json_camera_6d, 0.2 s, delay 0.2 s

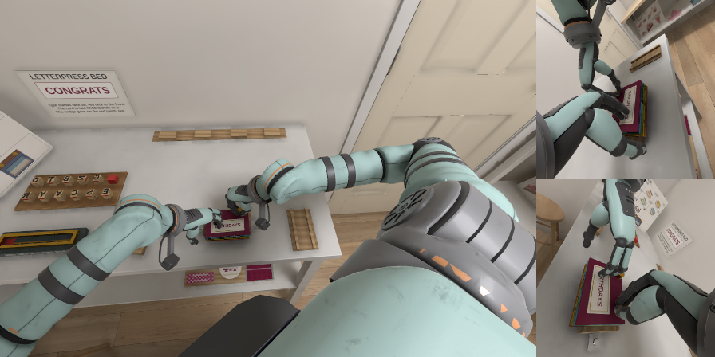R -75 86 626, -6 63 78, -88 -40 25, 3, tips 13 32 103, 18 42 103, 4 54 106. L -151 133 590, -3 60 80, -72 54 -44, 53, tips 13 -7 104, 18 -72 106, 4 -72 105. Base. Head -40 49. Camera 1416, 5 -62 -79
{"right": {"position": [-0.075, 0.086, 0.626], "rotation": [-0.462, 0.672, -0.579, -0.884, -0.396, 0.247], "gripper": 0.003, "thumb": [0.013, 0.032, 0.103], "index": [0.018, 0.042, 0.103], "middle": [0.004, 0.054, 0.106]}, "left": {"position": [-0.151, 0.133, 0.590], "rotation": [0.693, 0.591, -0.413, -0.720, 0.541, -0.435], "gripper": 0.053, "thumb": [0.013, -0.007, 0.104], "index": [0.018, -0.072, 0.106], "middle": [0.004, -0.072, 0.105]}, "base": [0.000, 0.000, 0.000], "head": [-0.698, 0.850]}

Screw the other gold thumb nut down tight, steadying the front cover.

{"right": {"position": [-0.071, 0.082, 0.631], "rotation": [-0.464, 0.686, -0.560, -0.885, -0.391, 0.253], "gripper": 0.006, "thumb": [0.013, 0.031, 0.103], "index": [0.018, 0.043, 0.103], "middle": [0.004, 0.055, 0.106]}, "left": {"position": [-0.153, 0.140, 0.596], "rotation": [0.693, 0.587, -0.418, -0.719, 0.526, -0.455], "gripper": 0.054, "thumb": [0.013, -0.007, 0.104], "index": [0.018, -0.071, 0.105], "middle": [0.004, -0.074, 0.107]}, "base": [0.000, 0.000, 0.000], "head": [-0.697, 0.851]}
